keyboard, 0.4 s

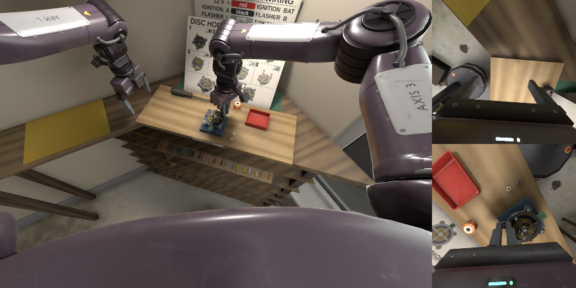R 35 513 446, 0 100 0, -74 0 -67, 9. L -296 477 476, 0 100 0, 31 0 95, 110. Base. Camera 590, 0 86 50, 100 0 0

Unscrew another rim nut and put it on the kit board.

R> q46 x9
